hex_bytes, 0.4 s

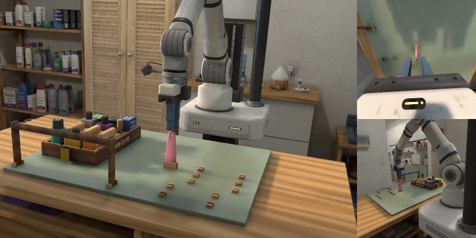R -3 293 979, 0 100 0, 34 0 94, 25. Base. Camera 440, 1 27 96, 100 -5 0

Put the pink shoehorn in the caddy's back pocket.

7FC7FC94780080081DC55800800800
